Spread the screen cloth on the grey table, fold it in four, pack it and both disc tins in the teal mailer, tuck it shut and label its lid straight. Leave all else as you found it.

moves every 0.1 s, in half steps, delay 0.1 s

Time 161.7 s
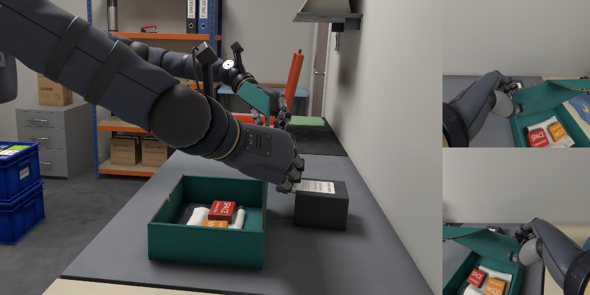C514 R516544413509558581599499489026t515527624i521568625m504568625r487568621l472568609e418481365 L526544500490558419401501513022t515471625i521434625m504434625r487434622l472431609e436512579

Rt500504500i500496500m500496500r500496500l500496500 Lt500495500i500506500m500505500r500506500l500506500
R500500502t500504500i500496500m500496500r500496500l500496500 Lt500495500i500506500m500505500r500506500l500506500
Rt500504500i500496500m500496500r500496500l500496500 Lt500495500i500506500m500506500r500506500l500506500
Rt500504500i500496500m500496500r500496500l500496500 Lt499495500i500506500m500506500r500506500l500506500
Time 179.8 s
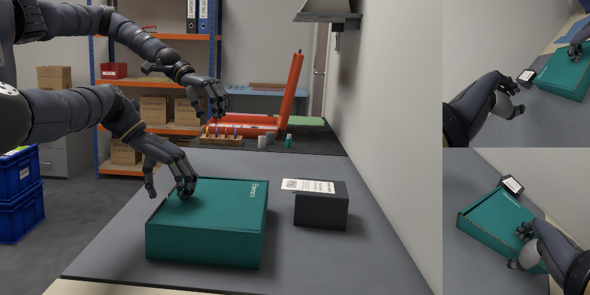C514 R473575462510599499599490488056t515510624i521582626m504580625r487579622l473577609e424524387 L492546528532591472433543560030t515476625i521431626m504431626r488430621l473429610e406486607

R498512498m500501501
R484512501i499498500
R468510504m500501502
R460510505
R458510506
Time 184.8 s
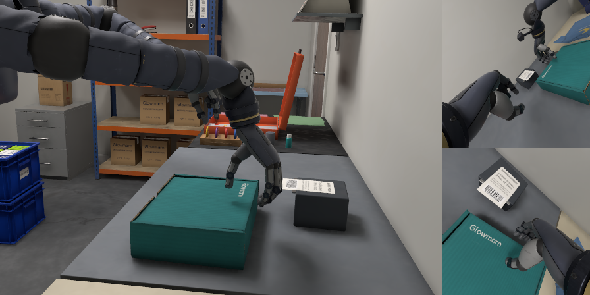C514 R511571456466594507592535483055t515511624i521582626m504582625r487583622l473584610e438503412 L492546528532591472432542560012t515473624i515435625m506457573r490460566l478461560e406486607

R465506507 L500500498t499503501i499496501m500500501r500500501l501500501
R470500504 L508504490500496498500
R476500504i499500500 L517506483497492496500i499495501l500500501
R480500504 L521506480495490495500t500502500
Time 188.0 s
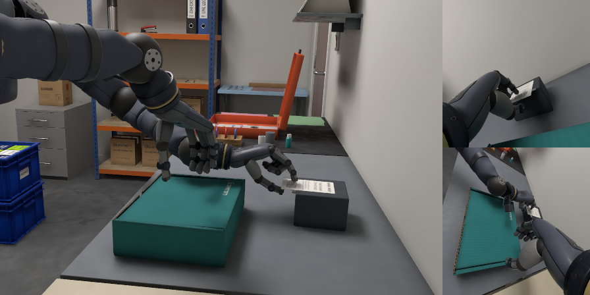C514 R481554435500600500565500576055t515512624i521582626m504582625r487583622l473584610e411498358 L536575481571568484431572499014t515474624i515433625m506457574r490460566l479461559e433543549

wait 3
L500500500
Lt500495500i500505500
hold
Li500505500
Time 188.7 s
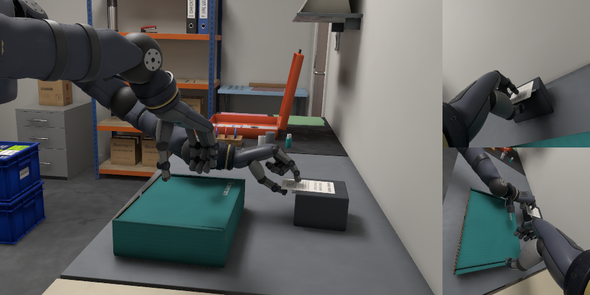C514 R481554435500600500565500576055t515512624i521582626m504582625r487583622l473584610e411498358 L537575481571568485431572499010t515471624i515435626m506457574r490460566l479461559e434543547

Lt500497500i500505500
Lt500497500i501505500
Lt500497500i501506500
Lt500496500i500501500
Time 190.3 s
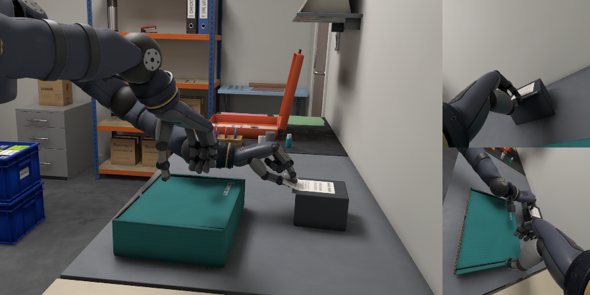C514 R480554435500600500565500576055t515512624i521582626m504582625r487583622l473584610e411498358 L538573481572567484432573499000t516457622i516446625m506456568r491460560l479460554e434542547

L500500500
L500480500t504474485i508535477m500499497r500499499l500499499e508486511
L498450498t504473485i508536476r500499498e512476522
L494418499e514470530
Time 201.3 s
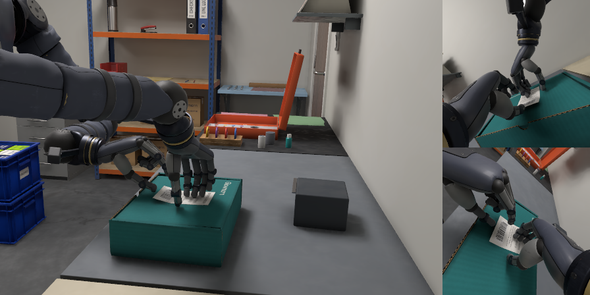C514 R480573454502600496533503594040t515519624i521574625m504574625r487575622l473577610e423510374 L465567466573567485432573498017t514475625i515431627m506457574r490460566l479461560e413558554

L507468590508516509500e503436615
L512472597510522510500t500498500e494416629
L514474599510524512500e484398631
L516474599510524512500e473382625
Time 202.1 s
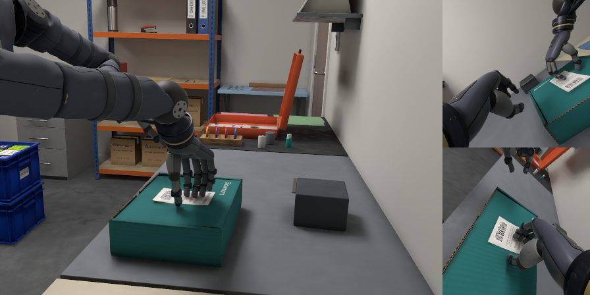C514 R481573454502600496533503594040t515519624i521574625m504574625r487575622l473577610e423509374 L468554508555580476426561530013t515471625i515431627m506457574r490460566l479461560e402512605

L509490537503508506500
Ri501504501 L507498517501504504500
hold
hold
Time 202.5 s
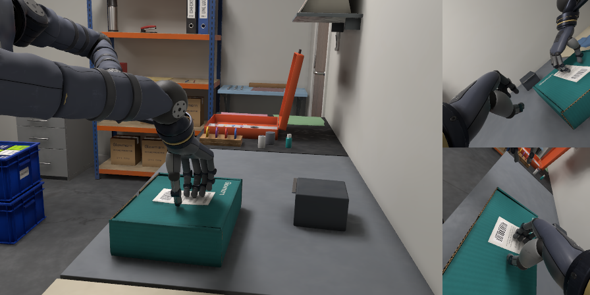C514 R480573454502600496533503594040t515519624i521574625m504574625r487575622l473577610e423509374 L469552514551582475426557536013t515471625i515431627m506457574r490460566l479461560e398506608

hold
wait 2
L504504499
hold
Ri501504501
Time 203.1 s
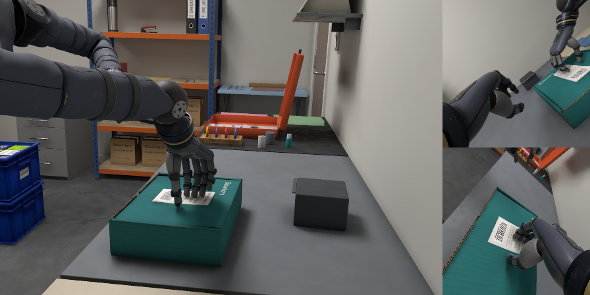C514 R481573454502600496533503594040t515519624i521574625m504574625r487575622l473577610e423509374 L469553514551582475426557536013t515471625i515431627m506457574r490460566l479461560e398506608

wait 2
R491516498
R482516499
R470516502i501504500
R464516503
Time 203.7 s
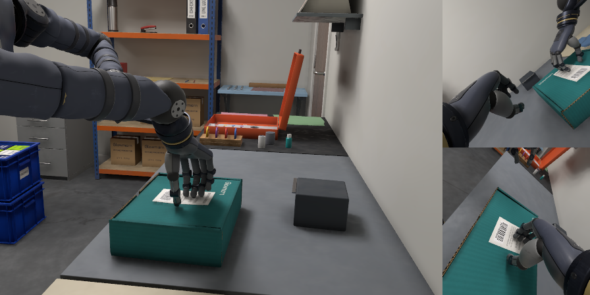C514 R480573454502600496533503594040t515519624i521575626m504574625r487575622l473577610e422509373 L470553514551582475426557536013t515471625i515431627m506457574r490460566l479461560e398506608

R466516502
R468514502
R466516502i502501501
R466516502i502500501
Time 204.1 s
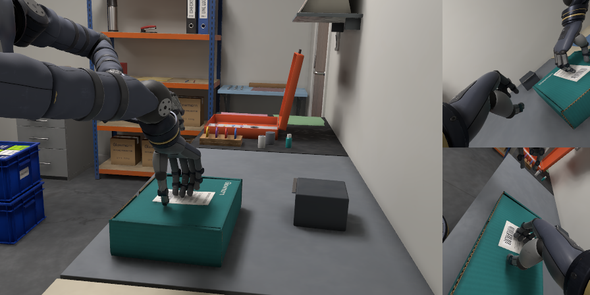C514 R473573455502600496533503594042t515519624i520577625m504574625r487575622l473577610e420509371 L469553514551582475426557536013t515471625i515431627m506457574r490460566l479461560e398506608

R472516501i502499501
R482516499
R495516497i502498500
R511516494
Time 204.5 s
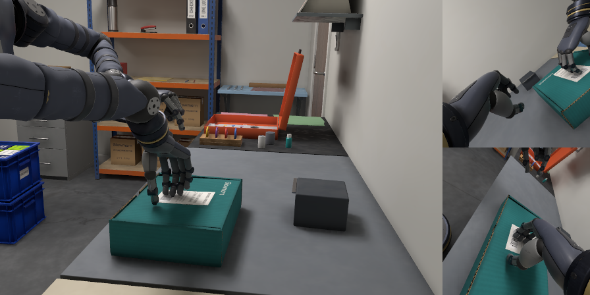C514 R469573456502600496533503594041t515519624i521577626m504574625r487575622l473577610e419509369 L469553514551582475426557536013t515471625i515431627m506457574r490460566l479461560e398506608

R521516492
R530514488i499498501
R534514487i499499501
R534514487
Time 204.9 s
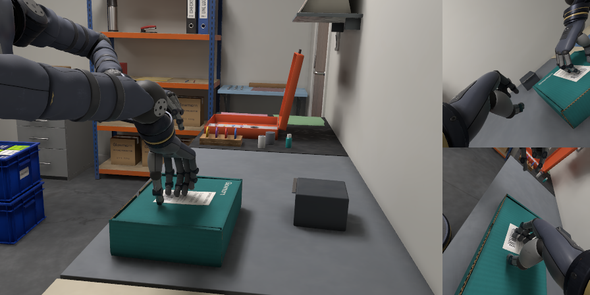C514 R473573455501600496532503595040t515519624i524573625m504574625r487575622l473577610e421510372 L469553515552582475426557536013t515471625i515431627m506457574r490460566l479461560e398506608

R534516487
R535514489i498502500
R533514490i498503500
R533514490i497504501
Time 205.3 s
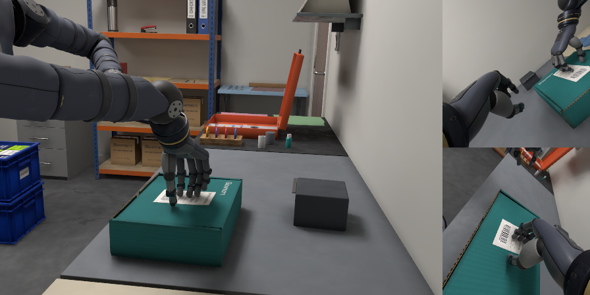C514 R480573454501600496532503595038t515519624i523571625m504574625r487575622l473577610e423511375 L469553514552582475426557536013t515471625i515431627m506457574r490460566l479461560e398506608

R534514487i497505501
R534514487i497506502m500501501
R535516489
R533516490i498507501
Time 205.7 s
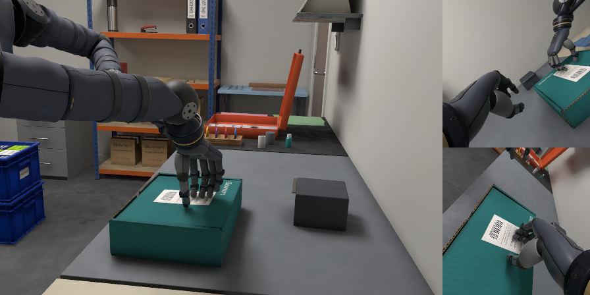C514 R485573453501600496532503595039t515519624i521571625m504574625r487575622l473577610e424511377 L469553514552582475426557536013t515471625i515431627m506457574r490460566l479461560e398506608

R528518489
R519516490i498507501
Ri499507501
hold
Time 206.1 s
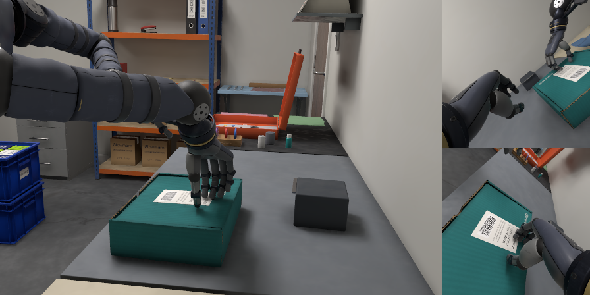C514 R490573452501600496532503595040t515519624i520574626m504574626r487575622l473577610e426512379 L469553514552582475426557536013t515471625i515431627m506457574r490460566l479461560e398506608

hold
R503484493i499507500
R497454486496506501500
R483438464502522498500i501499500
R464440440507540493500i502495500
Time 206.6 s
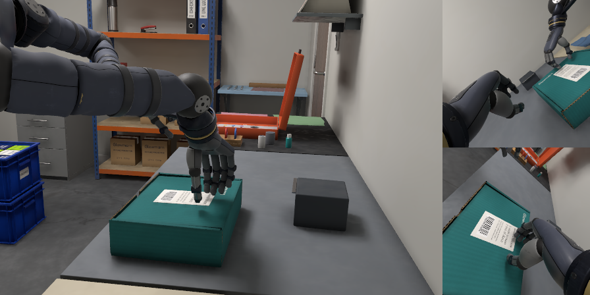C514 R490567450501600495536504593043t515519624i519580626m504574626r487575622l473577610e423507373 L470553514551582475426557536013t515471625i515431627m506457574r490460566l479461560e398506608

R453448421508550490500
R448456416511554492500e416470408
R450458416511556492500i500499500e409472417
R450458418511554492500
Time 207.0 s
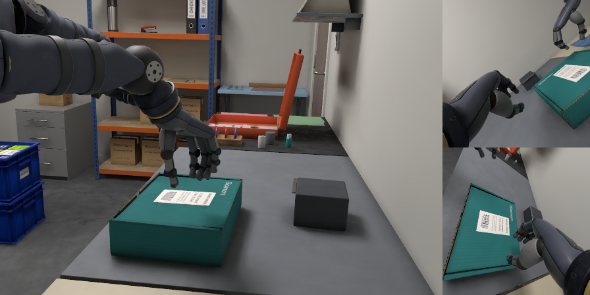C514 R479555433508600500569494573041t515519624i521575626m504574626r487575622l473577610e404501353 L469553514551582475426557536013t515471625i515431627m506457574r490460566l479461560e398506608

R453460421511552494500
R456464427509548494500
R465474442507538495500
R476482460504526497500
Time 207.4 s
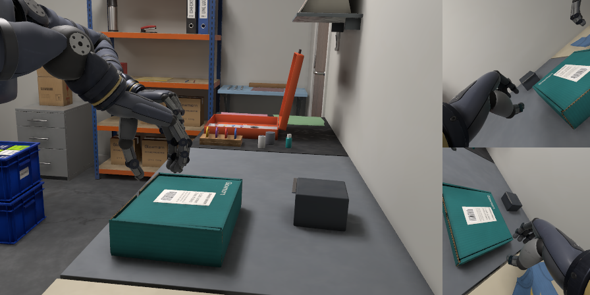C514 R469547416515599504590485541041t515519624i521575626m504574626r487575622l473577610e385498343 L470553514551582475426557536013t515471625i515431627m506457574r490460566l479461560e398506608

R490492481502512500500
R497498496
hold
hold
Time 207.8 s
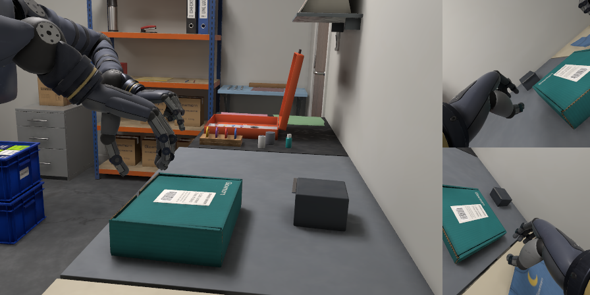C514 R467545412516599504593483533041t515519624i521575626m504574626r487575622l473577610e382498342 L470553514551582475426557536013t515471625i515431627m506457574r490460566l479461560e398506608

hold
hold
R502502500
hold
R500502500
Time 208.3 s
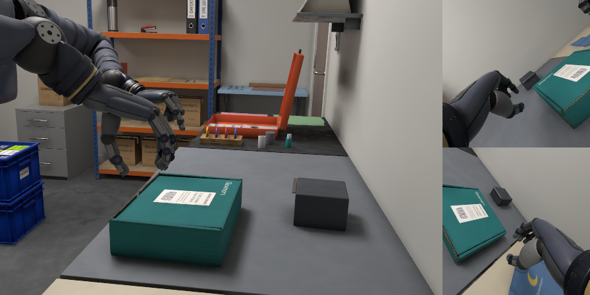C514 R467545412516599504593484533041t515519624i521575626m504574626r487575622l473577610e383498342 L470553514551582475426557536013t515471625i515431627m506457574r490460566l479461560e398506608

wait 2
Rt500496501i500504500m500504500r500504500l500504500 Lt500503500i499497500
Rt500490501i500510500m500510500r500510500l500509500 Lt500512500i499488500
Rt500491500 Lt500519500i500481500
Li500485500
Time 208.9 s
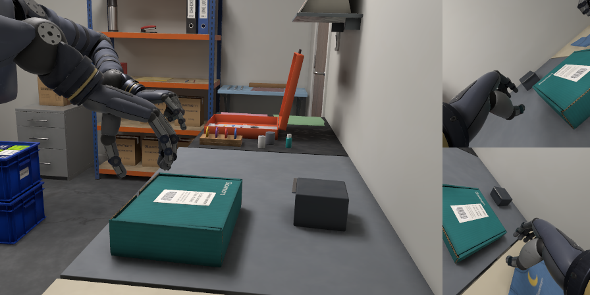C514 R467545412516599504593484534057t515511625i521583626m504583626r487583622l473586610e383498342 L470553514551582475426557536029t515482625i515420627m506456574r490460566l479461560e398506608

Li500493499
Li500500499
hold
Li500501500
hold
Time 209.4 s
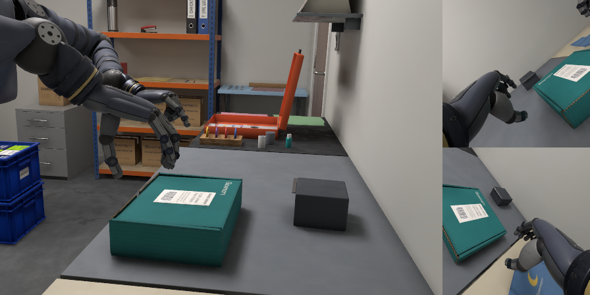C514 R467545412516599504593484534060t515509624i521585626m504584626r487585622l473586609e383498342 L470553514551582475426557536040t515491625i515416626m506456574r490460566l479461560e398506608

Li500501500
hold
hold
hold
Li500501500
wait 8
L498498500
hold
hold
hold
hold
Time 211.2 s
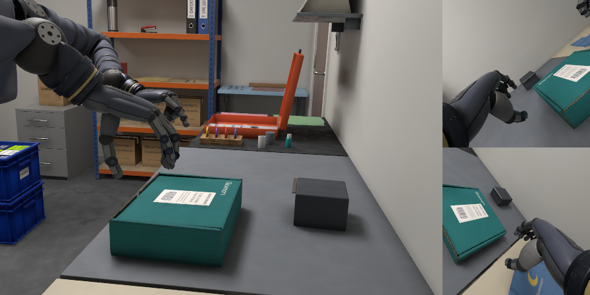C514 R467545412516599504593484534060t515509624i521585626m504584626r487585622l473586609e383498342 L469553514551582475426557536040t515491625i515416626m506456574r490460566l479461560e398506608

hold
hold
hold
hold
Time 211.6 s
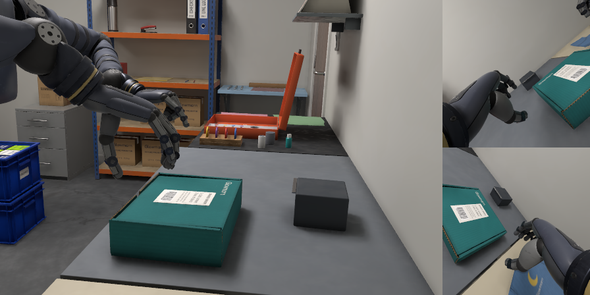C514 R467545412516599504593484534060t515509624i521585626m504584626r487585622l473586609e383498342 L469553514551582475426557536040t515491625i515416626m506456574r490460566l479461560e398506608

hold
hold
hold
hold
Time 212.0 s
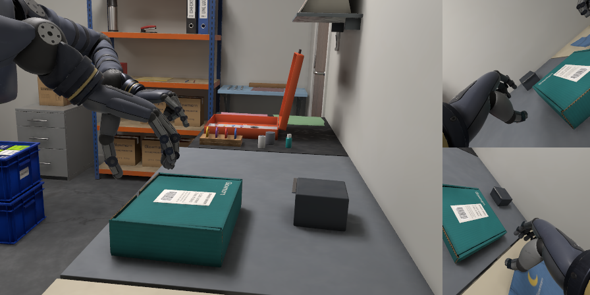C514 R467545412516599504593484534060t515509624i521585626m504584626r487585622l473586609e383498342 L469553514551582475426557536040t515491625i515416626m506456574r490460566l479461560e398506608

done
